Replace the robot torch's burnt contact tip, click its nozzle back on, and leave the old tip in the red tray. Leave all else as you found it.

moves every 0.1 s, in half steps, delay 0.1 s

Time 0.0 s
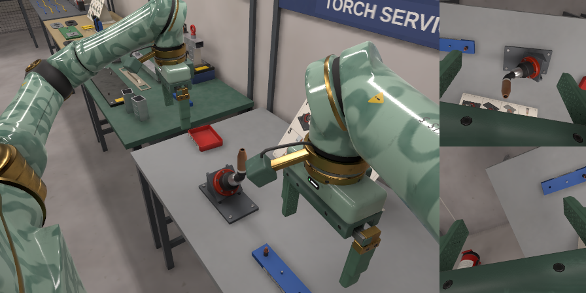C536 R528588317499600500458500591110e535535244 L471591410500600500456500590110e406566406

hold
B501503501
B504509502
B509518504
B513527507
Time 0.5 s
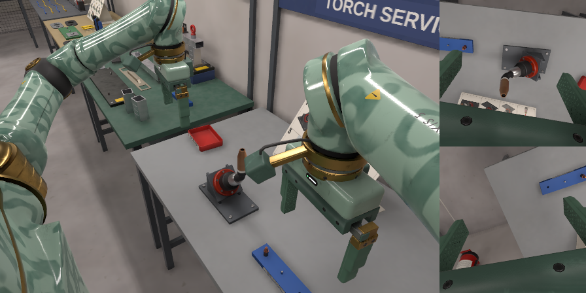C536 R528588319499600500457499590110e535535247 L470590412500600500456500590110e406566408

R500500508 L500504508 B517536510
R499500506 B520543511
B522548512
B524553514
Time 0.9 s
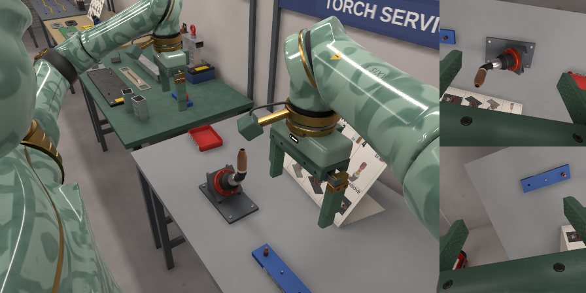C536 R527588342499600500454500589110e536535266 L466591432500600500453500588110e402566424

B526556515
B526557515
B526557515
B526556514
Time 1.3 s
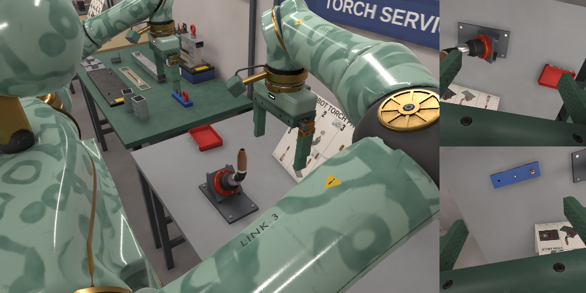C536 R523588373499600500450500587110e535535297 L458591461500600500449500586110e395566449

B524552513
B521546512
B519541510
B515533508
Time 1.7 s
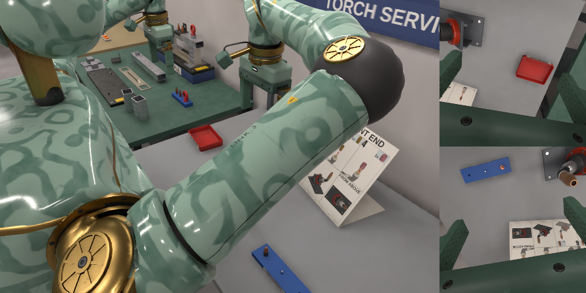C536 R518588401499600499447500585110e534535327 L450591486500600500446500584110e387566472

B511524506
B507515504
hold
hold
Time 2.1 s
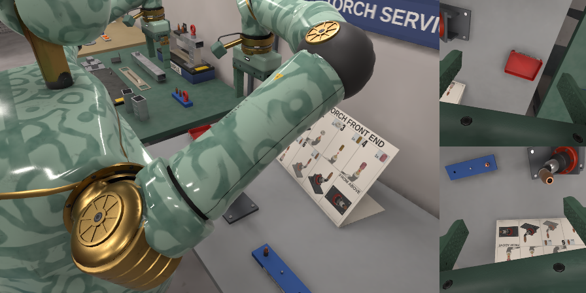C536 R516588413499600499446500584110e532535341 L446591497500600500445500583110e383566484

hold
hold
hold
hold
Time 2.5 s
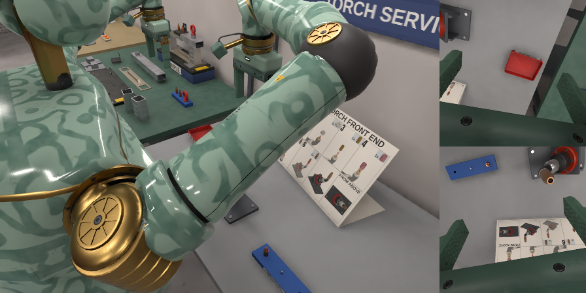C536 R516588412499600500446500584110e532535341 L446591496500600500445500583110e383566484

R500506498e500506500 L500506498e500506500
R500520498e502516500 L500518498e500518500
R500534500e504528501 L500532500e500530502
R500542500e506536501 L500544502e498538501
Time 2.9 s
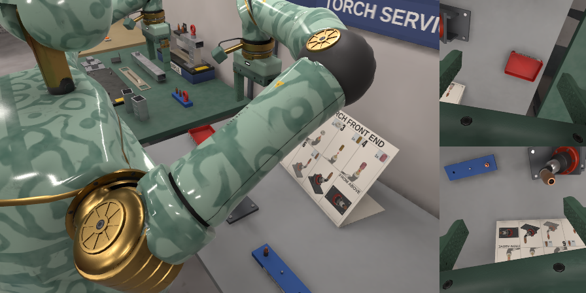C536 R516592412499600500446500584110e533537341 L446594496500600500445500583110e383568484

R500548500e508540502 L500550500e498542501
R500544500e508538502 L500544498e500540502
R500536498e506534501 L500534498e501536502
R500538498e506536501 L500536500e501536502
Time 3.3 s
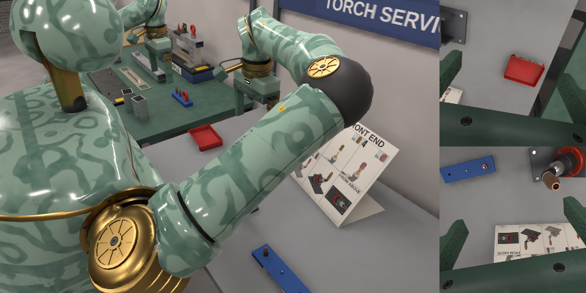C536 R516602412499600500446500584110e534545342 L447604496500600500445500583110e382577484

R500540500e508540502 L500540500500500502500e500538502
R500540500e509540504 L498540500e501538502
R500534498e508536502 L498536500e500536502
R499538498e508538502 L498538500e498536501
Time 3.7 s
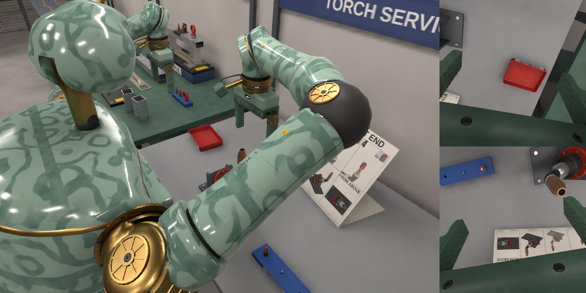C536 R516611412499600500446500584110e536554342 L447613496499600500445500583110e382586485

R498542500e509542504 L498542500e498540501
R500542500e509542504 L500542500e498540501
R500538500e510538502 L500538500e498538501
R499530498e508534502 L499528498e498534501
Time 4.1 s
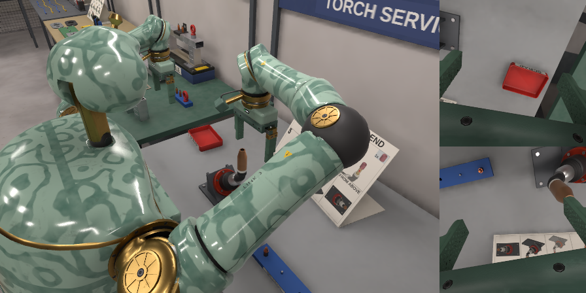C536 R516620412499600500446500584110e538563343 L447622496499600500445500583110e382594485

R497516497e504524501 L497516497e500526500
L496506499500500498500
L498500500
hold
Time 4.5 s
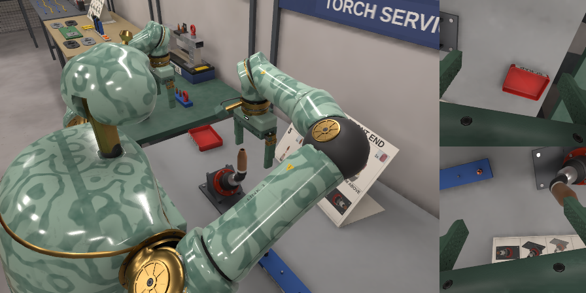C536 R516623412499600500446500584110e539568343 L446626496501600500445500583110e382600485

R499502498
hold
R500500502500500500460
R496496516500500500460
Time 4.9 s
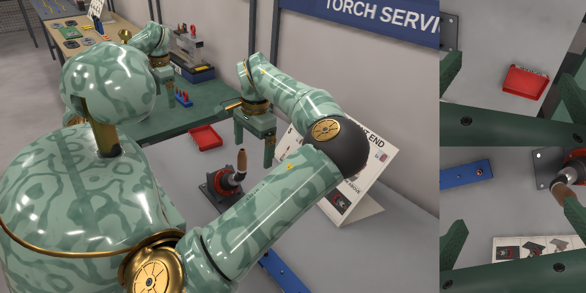C536 R516623412499600500446500584109e539568343 L446626496500600500445500583110e381600485

R494492532500500500465
R490492551
R488496567500500498500
R487510569
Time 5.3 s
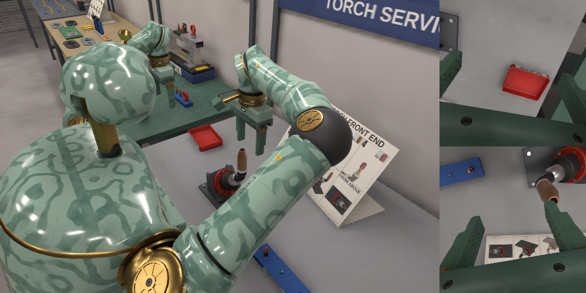C536 R514622423499600499446500584070e533568353 L446626496500600500445500583110e381600485

R489522563
R493524548
R495518530
R497510512
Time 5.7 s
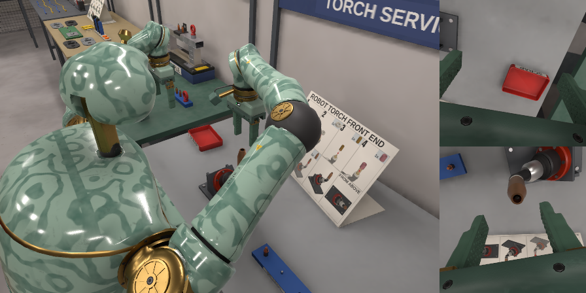C536 R512626433500600499446501584060e528571362 L446626496500600500445500583110e381600485

R500502502
hold
hold
R497514497
R493532496
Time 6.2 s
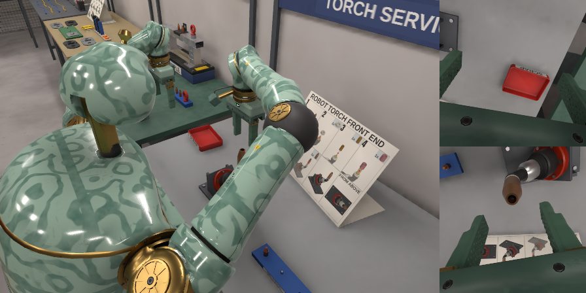C536 R512627434500600500446500584060e527572363 L446626496500600500445500583110e381600485

R493550496
R493562496
R497564497
R499562498
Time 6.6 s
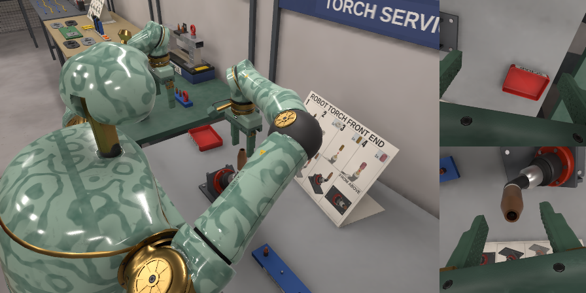C536 R510637434500600500446500584060e530577364 L446626496500600500445500583110e381600485

R500550498
R500536498
R499518498
R498504500500500498500
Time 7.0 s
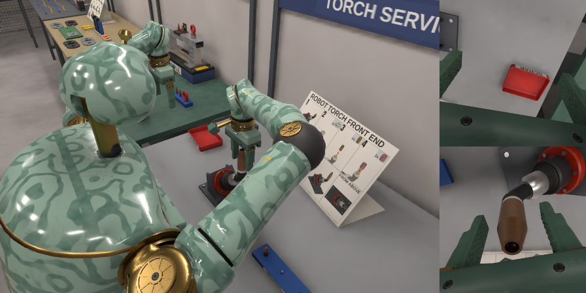C536 R510649433500600500446500584060e532583365 L446626496500600500445500583110e381600485

R500500500
R500500500500500500460
R500498498500500500460
R500498498500500500460
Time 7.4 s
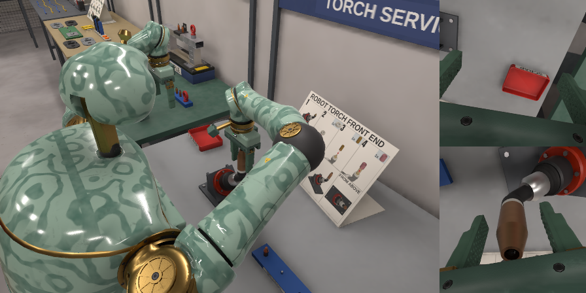C536 R510649433500600500446500584048e532583365 L446626496500600500445500583110e381600485

R498498500500500500490
R498498500500500500490
R498498500500500500490
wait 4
R498484500 L499498498500544500460
R498468500 L499498498500588500460
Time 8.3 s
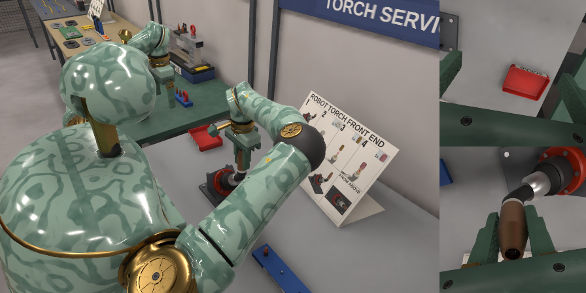C536 R510648433500600500446500584028e532583365 L446626496500600500457500590098e381600485

R499452498 L498500500502602500460
R499442498 L500500500502604500462
R500428498 L500500498500606502500
R501424496 L500498498500604502500
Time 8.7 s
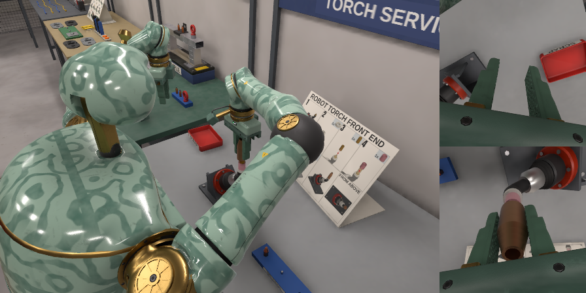C536 R510638433500600500446500584028e531578364 L446626496500600500525500597032e382600485

R507432481500502500500 L498498500500602500500
R516444461500506500500 L498498500500604500500
R532466434500510500500 L500498498500604500500
R543486414500514500500 L500498498500602500500
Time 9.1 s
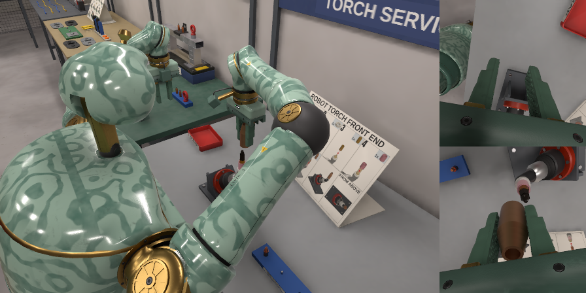C536 R513624428501600500448500586028e530570358 L446626496500600500587500549032e382600485

R548494405500516502500 L500500498500604500500
R546494404498516501500 L500498498500604500500
R546494404498516500500 L498500500500604500500
R546494404498516500500 L498500500500604500500
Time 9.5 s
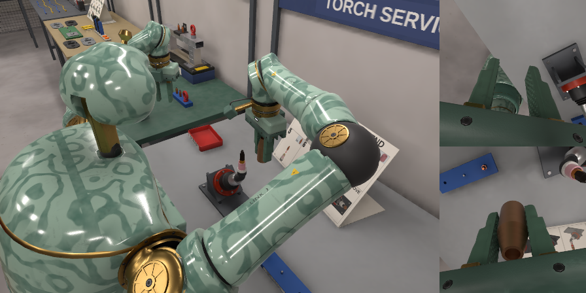C536 R524623407500600501459499591028e541567339 L446626496500600500596500472032e382600485

R546496404498516500500 L499500498500604500500
R548496405498516501500 L500498498500604500500
R548496403498516501500 L500498500500604500500
R546496404498516500500 L500498500500602500500
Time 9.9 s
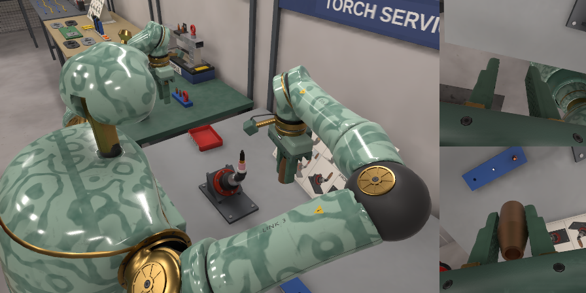C536 R534622386500600501470499595028e546568317 L446626496500600500547500412032e382600485

R546494404498516500500 L498500500500604500500
R546494404498516500500 L501498496500598500500
R546496404500516500500 L512498486500568500500
R546496404500516500500 L527496472500536500500
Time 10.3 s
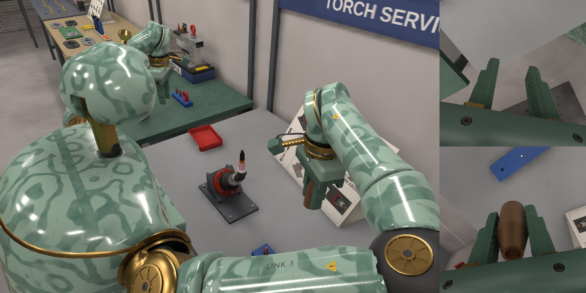C536 R546620363500600501483499599028e545572290 L448626495500600500471500404032e383599486

R545496408498514500500 L544494455500526500500
R541496415498514500500 L557494442500530500500e545466511
R532498434498512501500 L563494435500534500500e551460510
R521498454498508501500 L565492433500538500500
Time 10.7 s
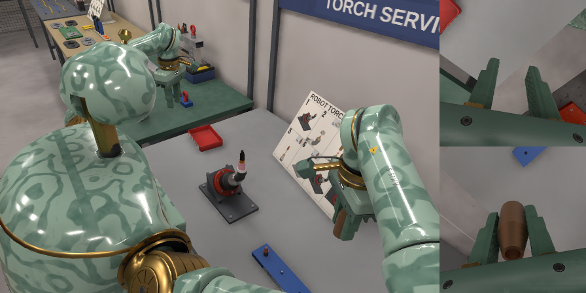C536 R555620345500600501493499600028e541578274 L460624483500600501449500414032e392593488

R512498476 L567494434498538500500
L567494434498536500500
L566492432498536500500
L566492432498536500500
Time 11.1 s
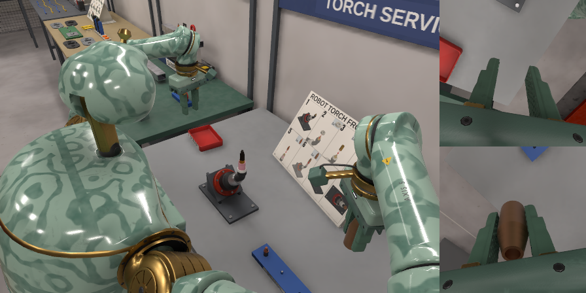C536 R557619342500600500495500600028e540578273 L475623469499600501427500432032e409586489

L565492433499536498500e580476491
L568492432499538498500
L568492432499538498500
L568492432498538500500e595502480
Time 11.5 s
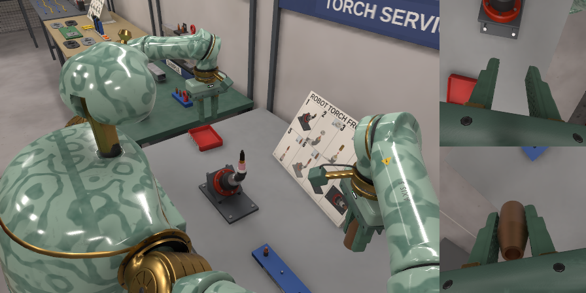C536 R557619342500600500495500600028e540578273 L490621454500600500410500456032e428581486

L565496433500536500500e598520478
L565504435499536498500e593524473
L560516440499536498500e583530473
L554526447499534498500e577542471
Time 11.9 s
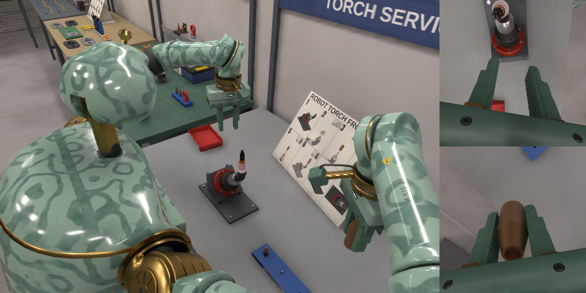C536 R557620342500600500495500600028e540578273 L503622442499600500402499480032e444584482

L541528458499526498500e561550478
L527522474500518498500e541546485
R498498500 L511512488
L503504497
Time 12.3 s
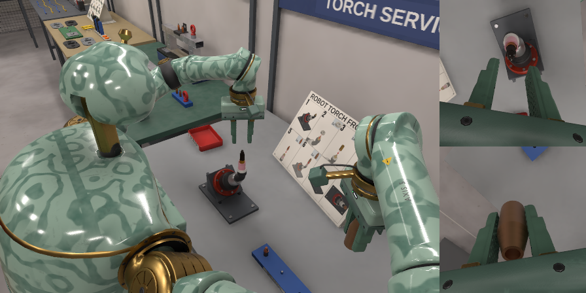C536 R557620342500600500495500600028e540578273 L511627434500600500400500498032e457593477

hold
hold
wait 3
L496498501
R498498500
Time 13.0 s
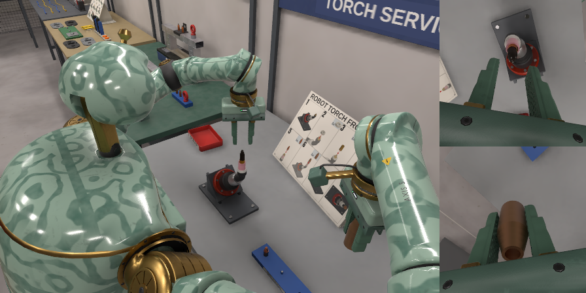C536 R557619342500600500495500600028e540578273 L511627434500600500400500497032e458594477

hold
hold
L500516500
L502534500500498500500
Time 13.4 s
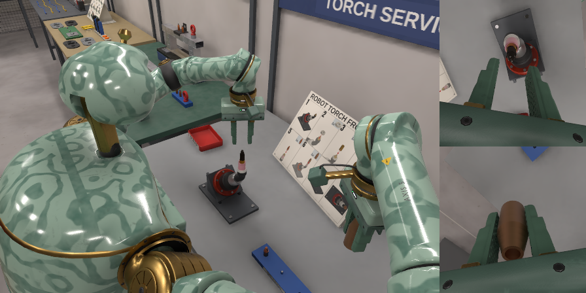C536 R556619342500600500495500600028e540578273 L511627434500600500400500497032e458594477

L502544500
L500550500
L500546500
L498534500
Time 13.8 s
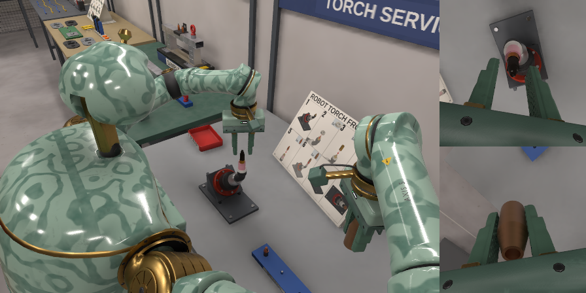C536 R556619342500600500495500600028e540578273 L512639434500600500400500496032e458604478

L498518500
hold
hold
L498498500500498500468
hold
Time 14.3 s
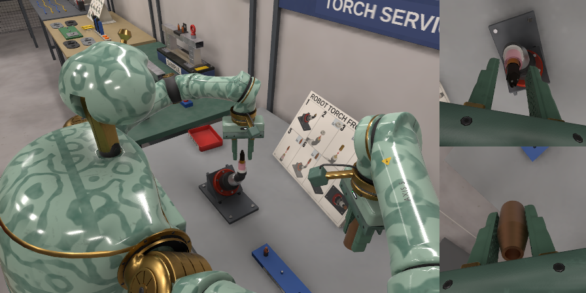C536 R556619342500600500495500600028e540578273 L511641434500600500400500496032e458606478

hold
hold
hold
hold
L500500500500454500500
